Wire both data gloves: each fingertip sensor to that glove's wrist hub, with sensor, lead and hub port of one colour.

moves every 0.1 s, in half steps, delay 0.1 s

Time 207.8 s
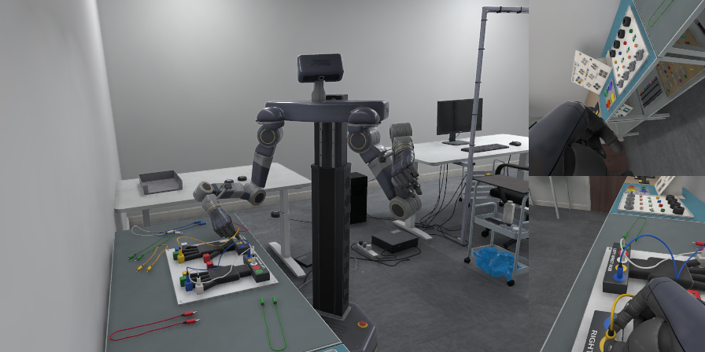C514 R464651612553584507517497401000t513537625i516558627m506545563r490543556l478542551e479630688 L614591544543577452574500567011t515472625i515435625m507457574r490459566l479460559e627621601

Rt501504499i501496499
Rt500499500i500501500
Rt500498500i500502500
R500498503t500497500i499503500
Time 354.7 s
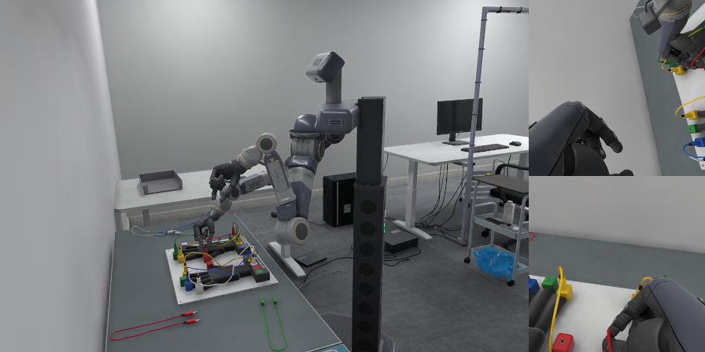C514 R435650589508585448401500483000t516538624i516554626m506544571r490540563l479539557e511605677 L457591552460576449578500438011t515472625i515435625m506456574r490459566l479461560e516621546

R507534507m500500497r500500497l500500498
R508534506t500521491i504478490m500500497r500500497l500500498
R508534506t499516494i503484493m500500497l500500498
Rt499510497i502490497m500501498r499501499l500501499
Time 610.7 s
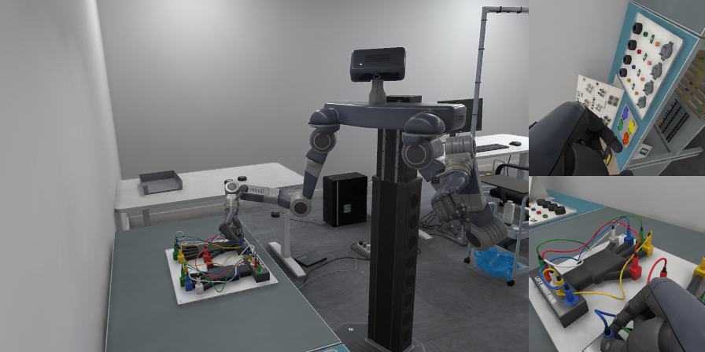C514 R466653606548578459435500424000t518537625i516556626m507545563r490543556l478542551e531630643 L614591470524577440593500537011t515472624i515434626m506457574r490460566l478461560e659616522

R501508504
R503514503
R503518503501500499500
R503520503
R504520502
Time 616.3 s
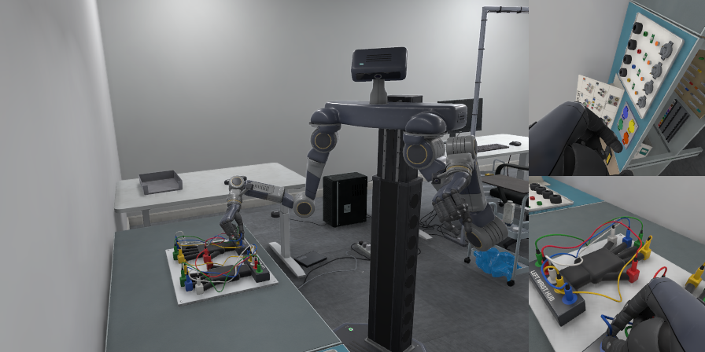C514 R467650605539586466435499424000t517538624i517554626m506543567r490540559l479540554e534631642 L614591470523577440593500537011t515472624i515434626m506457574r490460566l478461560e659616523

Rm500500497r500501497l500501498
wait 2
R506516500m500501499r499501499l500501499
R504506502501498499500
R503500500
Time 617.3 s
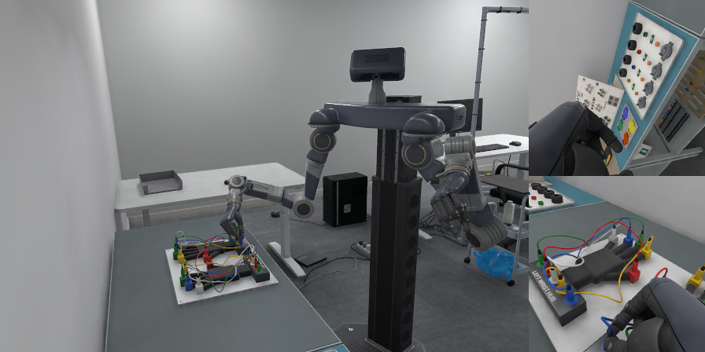C514 R467649605539586467436500424000t514539624i517554626m506544563r490542556l478542551e534631642 L614591470524577440593500537011t515472624i515434626m506457574r490460566l478461560e659616522

hold
Ri505474487m500501499r500501500
Rt503518493i503482492m500500502r500500501l500499501
Rt501503498i500498498m500497504r500499503l501498505
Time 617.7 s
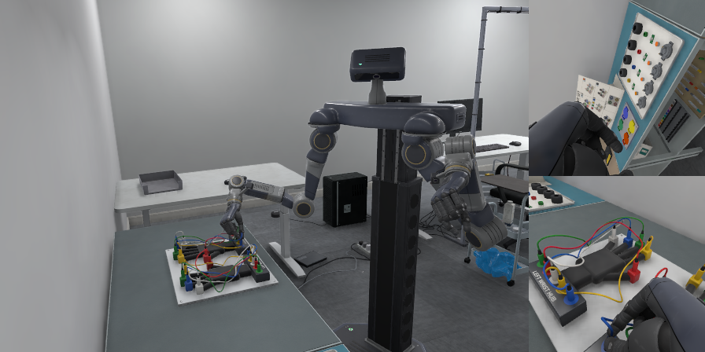C514 R467649605539586467435500424000t514539624i516554626m506545563r490542556l478542551e534631642 L614591470524577440593500537011t515472624i515434626m506457574r490460566l478461560e659616522

Rt501492500i499509499m500497508r500498508
Rt501490500i498510499m500500509r500499505l501499506
Rt501489501i499510500m500502505
Rt500495501i499505501m500501503r500500502l500499503
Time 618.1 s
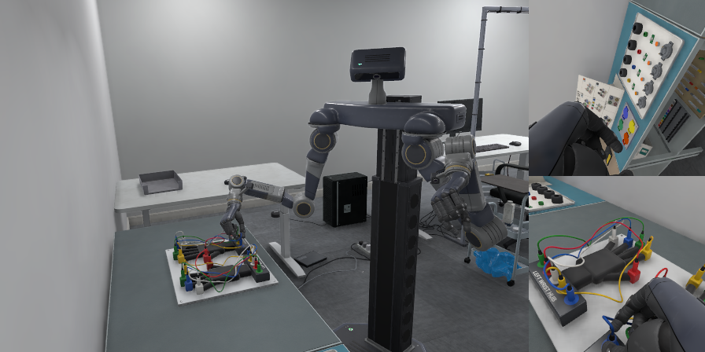C514 R467649605539586467436500424006t515531624i516562625m507543572r490541563l479539557e534631642 L614591470524577440593500537011t515472624i515434626m506457574r490460566l478461560e659616522

Rt500499500i500501500l500500502
R499498501i500499500r500500502
R497486503t500501500r500500502e492498509
R498472504
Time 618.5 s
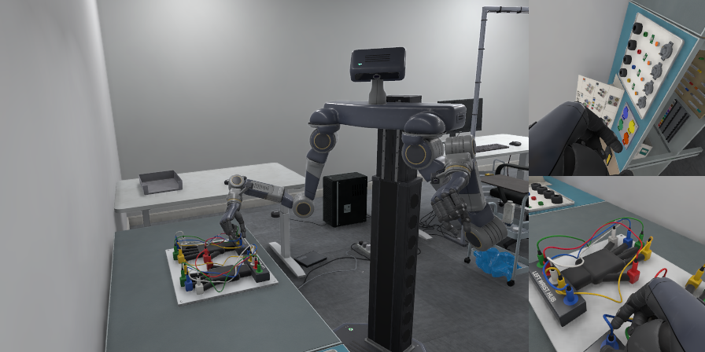C514 R467649605539586467436500424010t515529624i515565625m507543574r490540565l478539560e534631642 L614591470524577440593500537011t515472624i515434626m506457574r490460566l478461560e659616522

R501458504501504501500
R505450503503510503500
R516458499507516505500
R524474494509520508500
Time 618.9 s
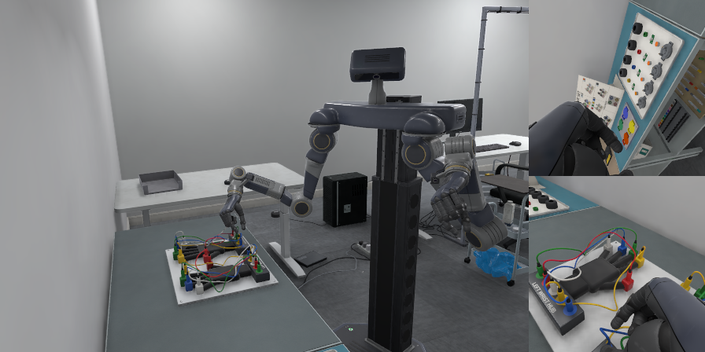C514 R467640606536587467432500427010t515529625i515565625m507543574r490540566l478539560e532631644 L614591470524577440593500537011t515472624i515434626m506457574r490460566l478461560e659616522

R529482493509522508500
R529486493509524508500
R527488492509524508500
R526488490508522509500
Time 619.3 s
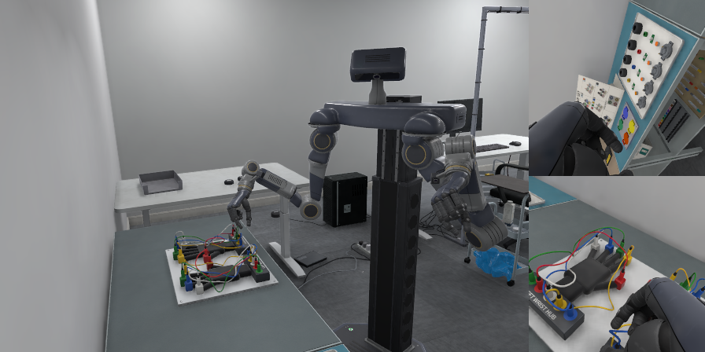C514 R473636604525592468420501441010t515529625i515565625m507543574r490540566l478539560e541633641 L614591470524577440593500537011t515472624i515434626m506457574r490460566l478461560e659616522

R522490494507516507500
R516494497505512503500
R507496499
hold
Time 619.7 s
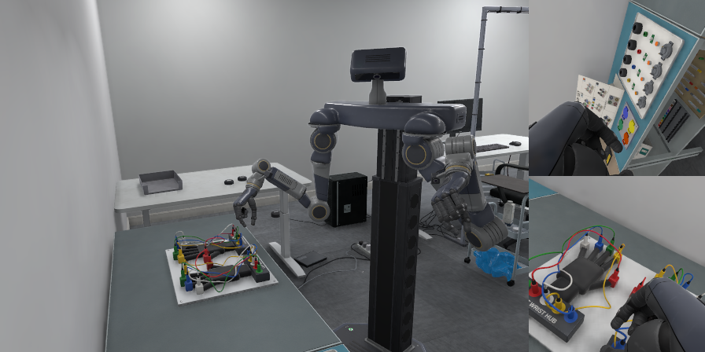C514 R477634603517594470413500451010t515529625i515565625m507543574r490540566l478539560e549634638 L614591470524577440593500537011t515472624i515434626m506457574r490460566l478461560e659616522

R501500501
hold
R501500501501500501500t500505500i500497500
R500498500501506501500i500496500
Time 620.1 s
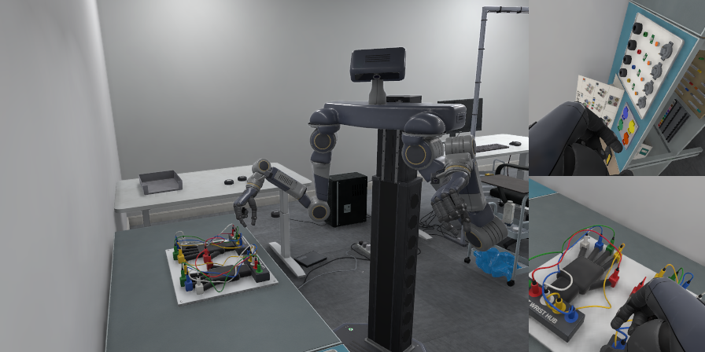C514 R477634603517594470413500450010t515529625i515565625m507543574r490540566l478539560e549634638 L614591470524577440593500537011t515472624i515434626m506457574r490460566l478461560e659616522

R499498496504514502500i500496500
R496498490507522502500t500504499i500497499
R496498487508528500500t501512496i502489496m500500498r500500498l501500498
R498496486508530500500t500504499i500497499m500501500r501500500l501500500
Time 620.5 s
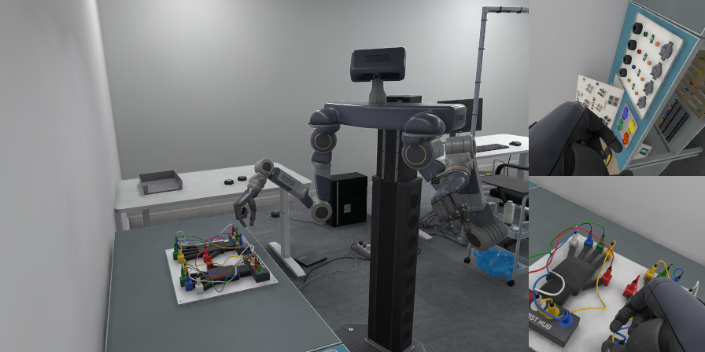C514 R476634601513595472408501462001t515535624i516560625m507543574r490540566l478539560e550635638 L614591470524577440593500537011t515472624i515434626m506457574r490460566l478461560e659616522

R497496484510532502500t500508497i501492498m500500498r500500498l500500498
R495498486510532502500t501513495i502488496m500500497r500500497l500500497
R495498486510532502500t502516493i503485493
R495498486510532502500t500492503i499507503m500500502r500500502l500500502
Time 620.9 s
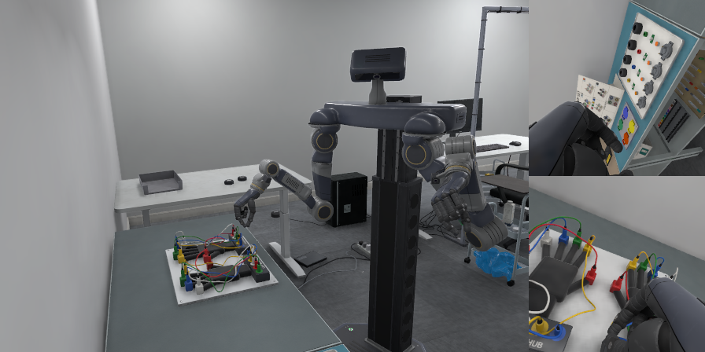C514 R475634597506597477401502486000t516542622i517553623m507543571r490540563l479539557e551635638 L614591470524577440593500537011t515472624i515434626m506457574r490460566l478461560e659616522

R495498486510532502500t499490503m500500502r500500502l501499503
R492500488508530500500t499491502i498507502m500500503r500500502l500500502
R491504490510530499500r500500502l500500501
R491506490511532498500
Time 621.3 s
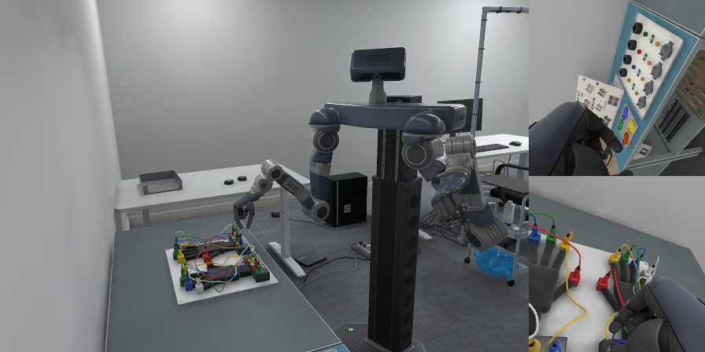C514 R473634594500599484400502510002t515534624i516559625m507543573r490540565l479539559e546634637 L614591470524577440593500537011t515472624i515434626m506457574r490460566l478461560e659616522

R491506492511532498500r500500501
R489508494510532496500
R488510495510530496500
R486512496512530495500e454486488
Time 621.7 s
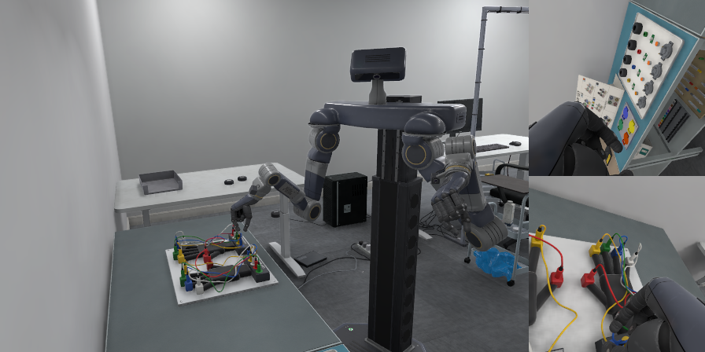C514 R470635593499600492406502534003t515533624i516560625m507543574r490540566l478539560e537633634 L614591470524577440593500537011t515472624i515434626m506457574r490460566l478461560e659616522

R486514496510530493500
R486514499510532493500
R486514499510532493500e475488463
R483514499510530493500e500492441
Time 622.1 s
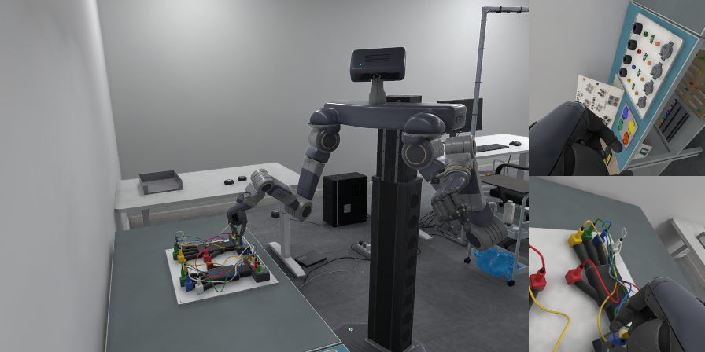C514 R467639592503600501417502556003t515533624i516560625m507543574r490540566l478539560e528629631 L614591470524577440593500537011t515472624i515434626m506457574r490460566l478461560e659616522

R484520501510530493500e514494431
R487528506510530493500e510492445
R485536513510528493500e502492466
R486548526506518497500e507502493
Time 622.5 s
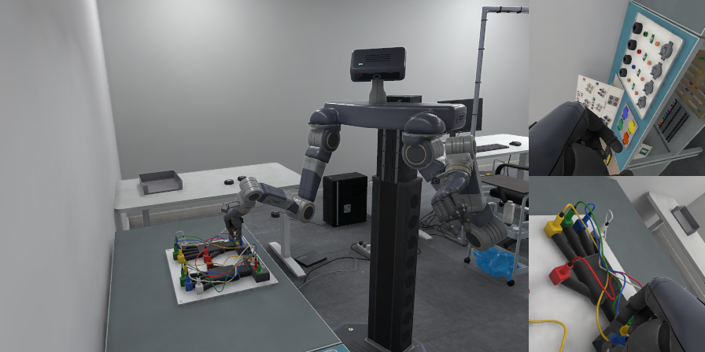C514 R464644593509599507432501574003t515533624i516560625m507543574r490540566l478539560e529628618 L614591470524577440593500537011t515472624i515434626m506457574r490460566l478461560e659616523

R491558535503506500500
R496550528
R498536513
R500520503t500501500
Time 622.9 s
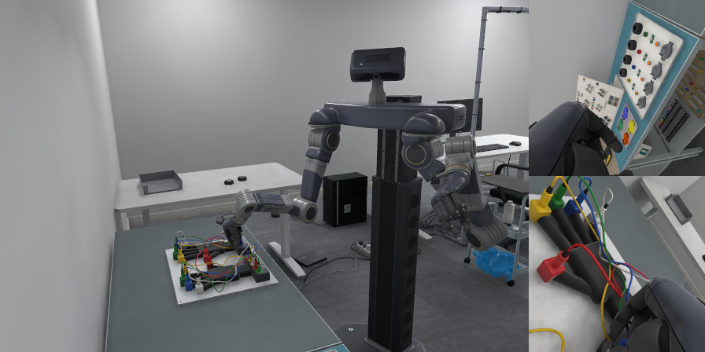C514 R462654598511599509436500577003t515533624i516560625m507543574r490540566l478539560e531629619 L614591470524577440593500537011t515472624i515434626m506457574r490460566l478461560e659616522

hold
hold
hold
Rt500503500i500496500
R500498503t500504500
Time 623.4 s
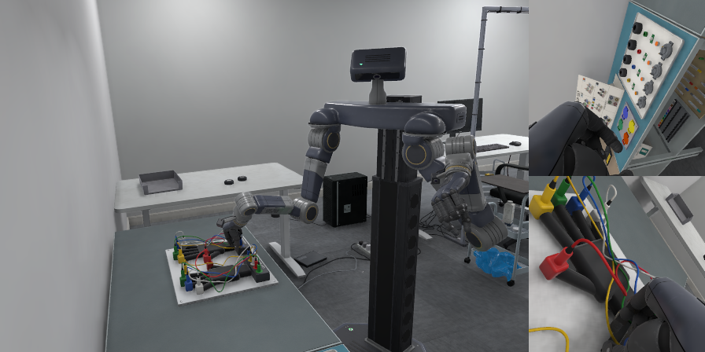C514 R462657598511599509436499577002t515534624i516560625m507543574r490540566l478539559e532629619 L614591470524577440593500537011t515472624i515434626m506457574r490460566l478461560e659616522

Ri500495500
Rt500504500i501495500
Ri501495500
Rt500504500i501494499
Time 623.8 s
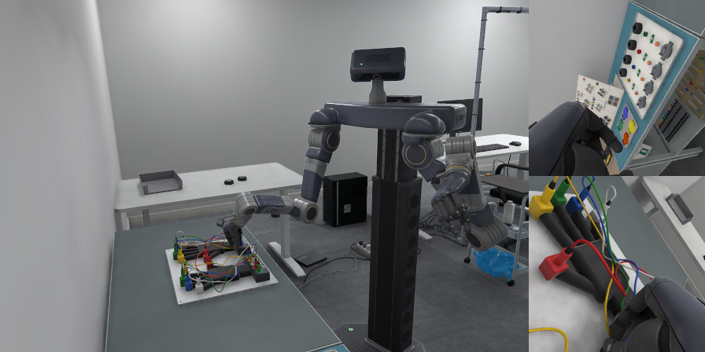C514 R462656598511599509436500577000t515538624i516555626m507543574r490540566l478539559e532629619 L614591470524577440593500537011t515472624i515434626m506457574r490460566l478461560e659616522

Rt500505500i501494499
Rt500506500i501494498
Rt500507499
Rt500505499i500497499
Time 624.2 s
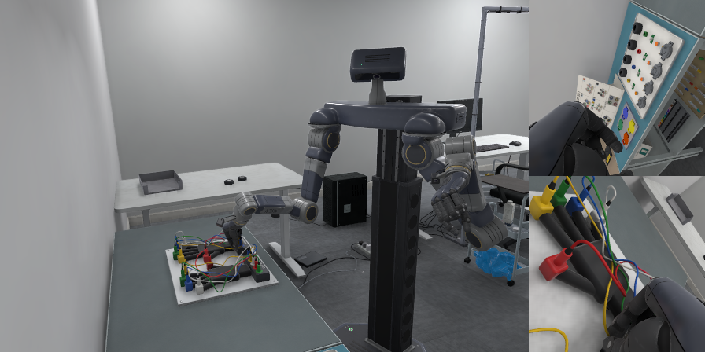C514 R462656598510599509436500577000t515539625i517553626m507543574r490540566l478539559e532629619 L614591470524577440593500537011t515472624i515434626m506457574r490460566l478461560e659616522

Rt501508497i501491497m500500499r500500499l501500499
Rt501513495i502486495m500500497r500500497l501500497
R501498501t502516493i503482493
R504492499500494500500t502517493i503482493m500500497r500500497l501500497
R506488495500488500500m500500497r500500497
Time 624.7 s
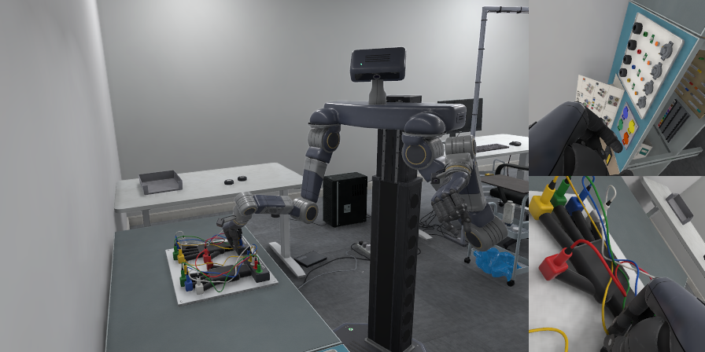C514 R462656598510599509436500577000t515541625i516552626m507543572r490540564l479539557e532629619 L614591470524577440593500537011t515472624i515434626m506457574r490460566l478461560e659616522

R509490495501480499500m500500497r500500497l500500498
R510494493503474497500m500500497r500500497l500500498
R510496493503472497500m500500497r500500497l500500498
R512500492504472496500m500500497l500501498
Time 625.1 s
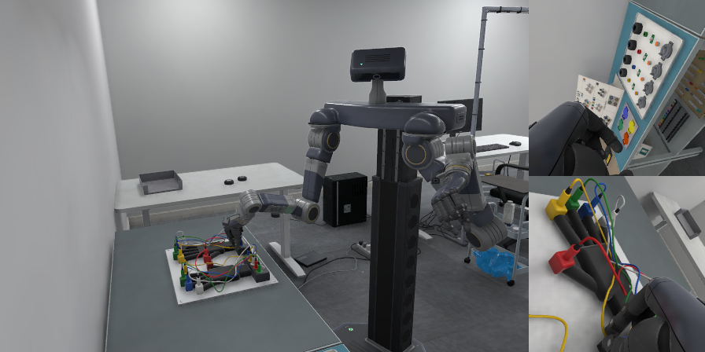C514 R464654597510599512426499567000t517540625i520551626m507544568r490540560l479539554e534630621 L614591470524577440593500537011t515472624i515434626m506457574r490460566l478461560e659616522

R513500494504472496500m500500497r500501498l500501498
R514500495503470497500
R513500496501470499500m500501498r499501498l500501499
R514498498501470499500r499501499
